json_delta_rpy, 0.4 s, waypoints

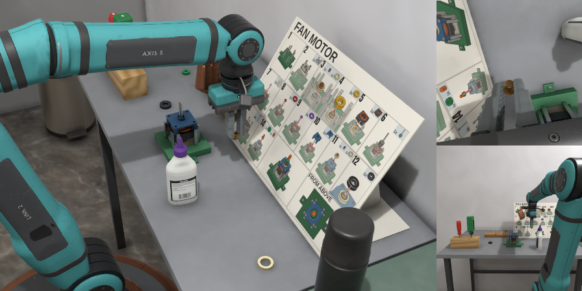R 429 -83 128, 0 -1 -100, -96 27 0, 13. Camera -248 -828 889, 50 60 -62, 77 -64 0

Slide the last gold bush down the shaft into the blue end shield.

{"arm": {"position": {"x": -29.7, "y": 157.2, "z": 53.7}, "rotation": {"roll": 0.5, "pitch": -0.2, "yaw": 0.0}, "grip": 0.00}}
